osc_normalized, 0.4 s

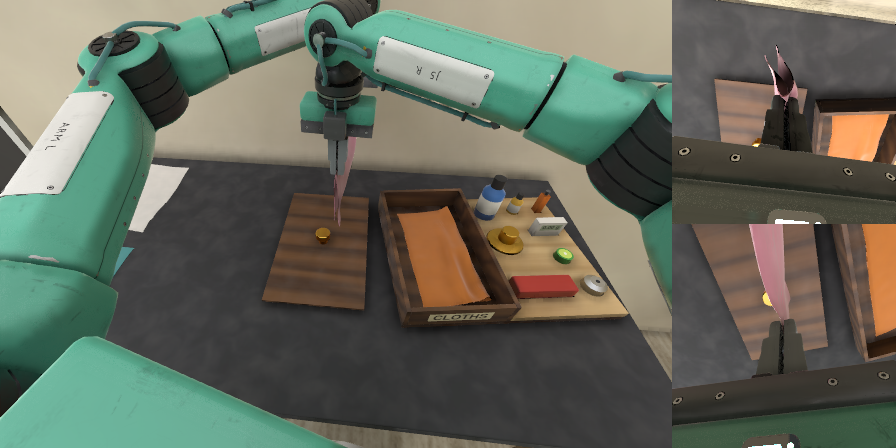R 552 180 201, 0 1 -100, 19 -98 -1, 2. L 742 219 200, 1 0 -100, 18 -98 0, 2. Base. Head 20 46. Camera 132 29 518, 65 24 -72, 34 -94 0

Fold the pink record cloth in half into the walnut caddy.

[-0.010, -0.026, -0.001, 0.007, 0.004, 0.007, 1.00, -0.015, -0.021, -0.002, 0.000, 0.000, 0.000, 0.95, 0.000, 0.000, 0.000, 0.000, 0.000]
